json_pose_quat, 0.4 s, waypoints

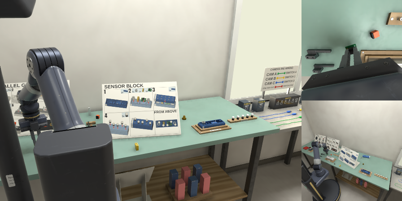R 466 219 54, -1 -1 -100, 30 -95 0, 13. Base. Camera -549 -29 586, 89 -28 -35, -31 -95 -1
{"arm": {"position": [0.466, 0.219, 0.054], "rotation": [0.002, 0.988, 0.152, -0.004], "gripper": 0.013}, "base": [0.000, 0.000, 0.000]}

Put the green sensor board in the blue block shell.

{"arm": {"position": [0.436, 0.180, 0.121], "rotation": [0.002, 0.994, 0.109, -0.003], "gripper": 0.000}, "base": [0.000, 0.000, 0.001]}
